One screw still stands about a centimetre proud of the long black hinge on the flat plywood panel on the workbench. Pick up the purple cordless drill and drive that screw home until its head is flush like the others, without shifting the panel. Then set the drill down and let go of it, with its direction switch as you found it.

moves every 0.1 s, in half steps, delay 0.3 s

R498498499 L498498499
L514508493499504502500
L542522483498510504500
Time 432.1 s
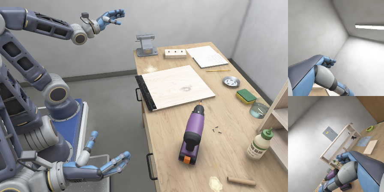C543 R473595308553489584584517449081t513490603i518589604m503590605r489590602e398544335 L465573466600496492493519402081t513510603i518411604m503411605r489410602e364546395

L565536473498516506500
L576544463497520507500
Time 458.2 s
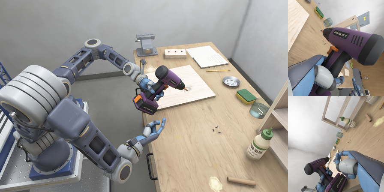C543 R498627355507471595587548508000t527566580i524592602m505534554r491532549e435558316 L506634396515475404416445501021t512476602i517435604m504450604r489444602e415626494

R459440416488524488500 L542502442520474474500e586422408
R454440418488524486500 L544502442522472474500e584442403
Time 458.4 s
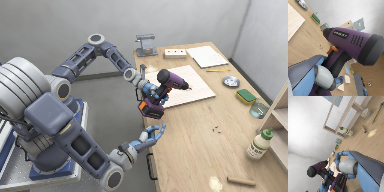C543 R496621345514474596590544499000t527566580i524592602m505534554r491532549e427554317 L511635390521478405411455491021t511476602i517435604m504450604r489444602e423617490

R448442422486526486500 L544502441523472477500e579456401
R445448429486526488500 L543500438522472479500e575474399
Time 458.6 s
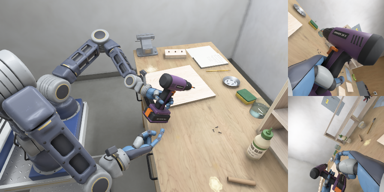C543 R493615335522478595591540489000t527566580i524592602m505534554r491532549e420551320 L515636384528480406409464481021t511476602i517435604m504450604r489444602e432609482

R445452440488526488500 L543500438522470479500e569484399
R449460450489522489500 L543500438523470481500e563492396
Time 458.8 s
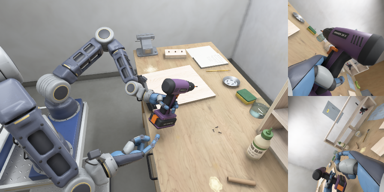C543 R489608326529481594591535478000t527566580i524592602m505534554r491532549e412548323 L520638378535483408408474470021t511476602i517435604m504450604r489444601e441604472

R454468459489520489500 L543500440524470484500e557500396
R463476469491516490500 L543504440523468486500e551510398
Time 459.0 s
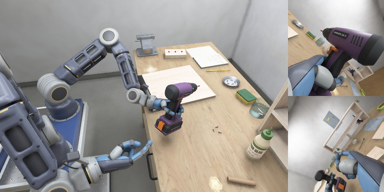C543 R483603318538485591590529467000t527566580i524592602m505534554r491532549e406546327 L526639371544486411411483459021t511476602i517435604m504450604r489444601e449602462

R472482479494512493500 L542510442522470488500e545518397
R482490490497506497500 L538514446520472489500e537520403
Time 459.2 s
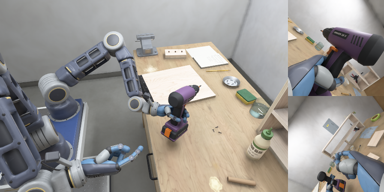C543 R478599313546487588588524458000t527566580i524592602m505534554r491532549e401545331 L531640365552488416415492448021t511476602i517435604m504450604r489444601e456602452

R493496497499502497500 L533518453516474492500
L524528464515480495500
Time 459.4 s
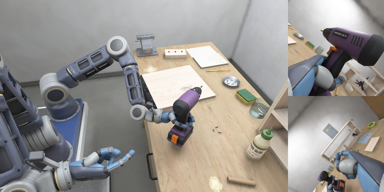C543 R474596309551489585585519452000t527566580i524592602m505534554r491532549e399544334 L536641359562491422421500438021t511477602i517436604m504450603r489445601e462604441

L516536477512486498500
L508536490
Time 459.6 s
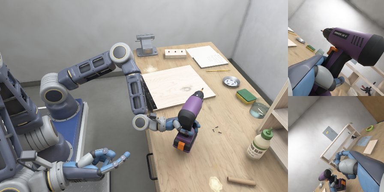C543 R472595308553489584584517449000t527566580i524592602m505534554r491532549e397544335 L540644353569493428428507431021t511477602i517436604m504450603r489445601e466607431

L502526496504498500500
L497510501
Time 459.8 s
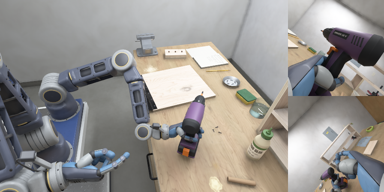C543 R472595308553489584584516449000t527566580i524592602m505534554r491532549e397544335 L543648348574494433434511426021t511477602i517436604m504450603r489445601e469611423

L497498501
hold
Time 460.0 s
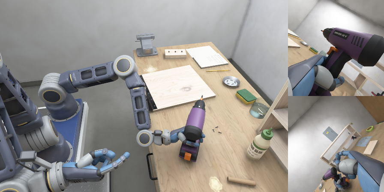C543 R472595308553489584584516449000t527566580i524592602m505534554r491532549e397544335 L545653347576495436437513424021t511477602i517436604m504451603r489445601e470615419

hold
hold
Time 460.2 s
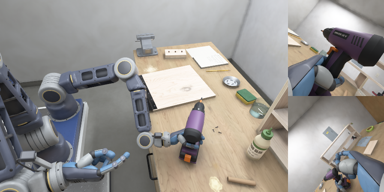C543 R472595308553489584584516449000t527566580i524592602m505534554r491532549e397544335 L545655347577495436437513424021t511477602i517436604m504451603r489445601e471617419

hold
R497498503 L498492504505500504500
hold
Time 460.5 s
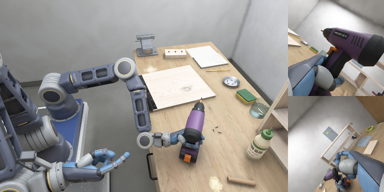C543 R472595308553489584584516449000t527566580i524592602m505534554r491532549e398544335 L545655347577495436437513424021t511477602i517436604m504451603r489445601e471617419

L499492502504500502500
hold
hold
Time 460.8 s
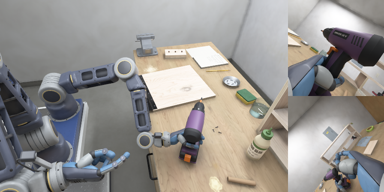C543 R472595308553489584584516449000t527566580i524592602m505534554r491532549e397544335 L545655347577496436437513424021t511477602i517436604m504451603r489445601e471616419

L498502499506500502500
L496510498
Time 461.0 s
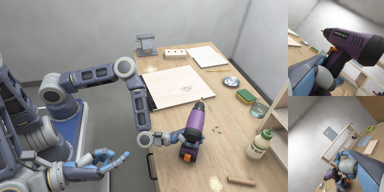C543 R472595308553489584584516449000t527566580i524592602m505534554r491532549e397544335 L545655348577496436437513424021t511477602i517436604m504451603r489445601e471616419

L497512497506500502500
L499506497
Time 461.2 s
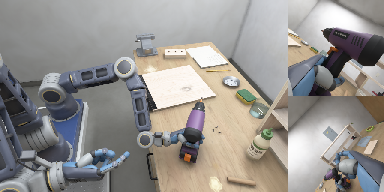C543 R472595308553489584584516449000t527566580i524592602m505534554r491532549e397544335 L545655348577496436437513424021t511477602i517436604m504451603r489445601e471616419

L498502499506500500500
L498500499
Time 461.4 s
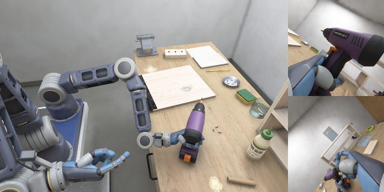C543 R472595308553489584584516449000t527566580i524592602m505534554r491532549e397544335 L545657347577497436437513424021t511477602i517436604m504451603r489445601e471617419

L498500499
hold
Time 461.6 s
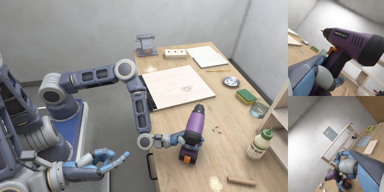C543 R472595308553489584584516449000t527566580i524592602m505534554r491532549e397544335 L545658347577497436437513424021t511477602i517436604m504451603r489445601e471618418

hold
L497502501500500500500t500487497i501507500m500504499r500502500
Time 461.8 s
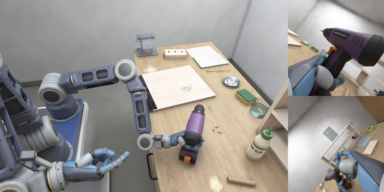C543 R472595308553489584584516449000t527566580i524592602m505534554r491532549e397544335 L545659347577497436437515424021t511477602i517436604m504451603r489445601e471618418

Lt499500500i499500500m499500500r499500500
Lt500502500i500498500m500498500r500498500
Lt499503500i499497500m500496500r500496500
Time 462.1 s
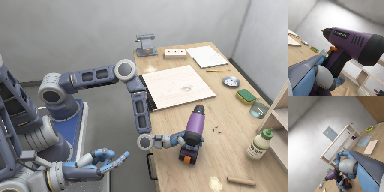C543 R472595308553489584584516449000t527566580i524592602m505534554r491532549e397544335 L545659347577497436437515424021t511477602i517436604m504451603r489445601e471618418

Lt500510501i500490501m500483501r500488500
Lt500525501i501476499m501472501r500477500
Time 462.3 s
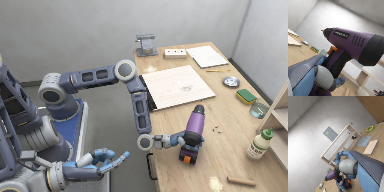C543 R472595308553489584584516449000t527566580i524592602m505534554r491532549e397544335 L545659347577497436437515424025t511479603i517434604m503449604r489444602e471619418

Lt502534499i501476498m500465501r501473501
Lt502522499i501488499m500478500r501480500
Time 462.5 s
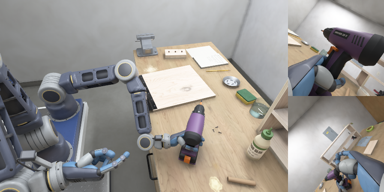C543 R472595308553489584584516449000t527566580i524592602m505534554r491532549e398544335 L545659347577497436437515424029t511481602i517432604m503447604r489442602e471618418

Li500498500m500487500
Lt500501500r500494499
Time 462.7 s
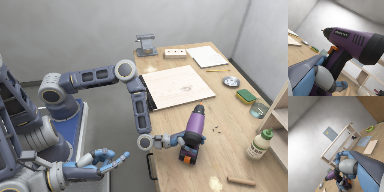C543 R472595308553489584584516449000t527566580i524592602m505534554r491532549e398544335 L545659347577498436437515424059t511495604i517417605m504429605r489428602e471618418

Lm500498500
Li500501500
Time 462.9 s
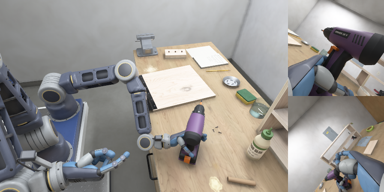C543 R472595308553489584584516449000t527566580i524592602m505534554r491532549e397544335 L545659347577498436437515424081t513511603i517409603m504413605r490414603e471619418

hold
Li501500500
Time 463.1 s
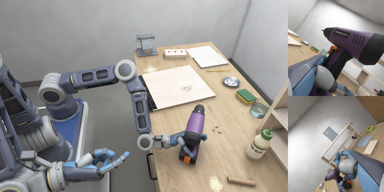C543 R472595308553489584584516449000t527566580i524592602m505534554r491532549e397544335 L545659347577498436437515424081t513511603i517411604m504410606r490411602e471619418

hold
Li501497499
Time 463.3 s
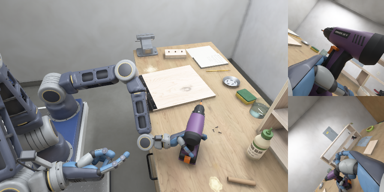C543 R472595308553489584584516449000t527566580i524592602m505534554r491532549e397544335 L545659347577498436437515424081t513511603i517412605m504410605r490410602e471619418

hold
Li500497499
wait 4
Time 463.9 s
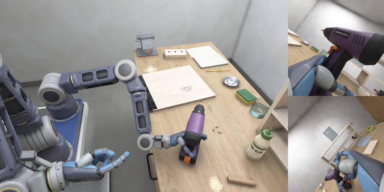C543 R472595308553489584584516449000t527566580i524592602m505534554r491532549e397544335 L545659347577498436437515424081t513511603i518411604m504410605r490410602e471618418

hold
hold
hold
Li500501500
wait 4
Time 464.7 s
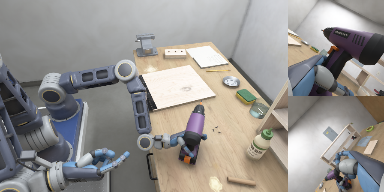C543 R472595308553489584584516449000t527566580i524592602m505534554r491532549e397544335 L545659347577498436437515424081t513511603i518410604m504410605r490410602e471619418

hold
hold
